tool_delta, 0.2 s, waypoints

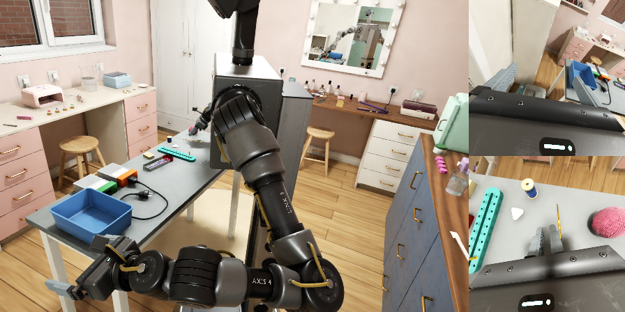R -209 750 1685, -63 78 0, 1 1 100, 13. L -279 497 434, -87 31 38, 37 -9 93, 110. Base. Camera 811, 4 46 88, 100 -8 0

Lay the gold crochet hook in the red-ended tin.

R488524498494499507500 L500500500500500500500 B500500500
